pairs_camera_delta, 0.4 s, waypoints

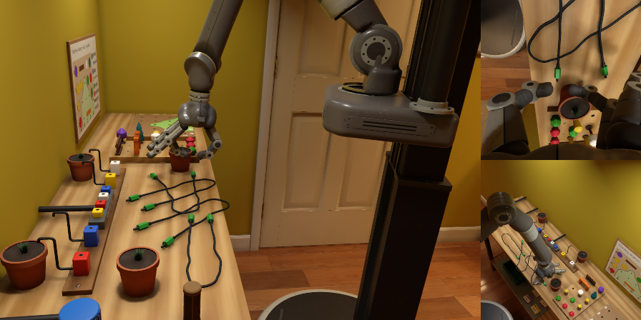R -145 -8 1184, -15 93 33, -97 -8 -21, 26, tips 0 -26 158, 30 123 159, 0 23 160, -30 125 157. Camera 481, 6 -93 -35

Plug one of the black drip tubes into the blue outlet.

position x=+1 y=+48 z=-4 grip=-1 thumb thumb_x=+0 thumb_y=+0 thumb_z=+0 index index_x=+0 index_y=+3 index_z=-2 middle middle_x=+0 middle_y=+0 middle_z=+0 ring ring_x=+0 ring_y=+0 ring_z=+0
